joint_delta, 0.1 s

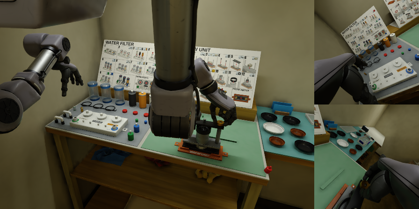R joints 5 1 83 -36 -92 95, 419 -388 157, 0 0 -100, -8 -100 0, 22, tips 15 29 124, 22 66 126, 5 66 126, -12 43 57, -28 40 52. L joints -5 -12 117 -9 -74 -5, 436 224 236, 0 0 -100, -100 0 0, 96, tips 15 12 123, 26 -105 124, 5 -106 125, -16 -106 122, -40 -102 103. Torso joints 720. Base. Camera -264 -261 569, 87 15 -47, 18 -98 1

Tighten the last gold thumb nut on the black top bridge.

R451511558517588364501t500500500i500500500m500500499r500500499l500500500 B500500500
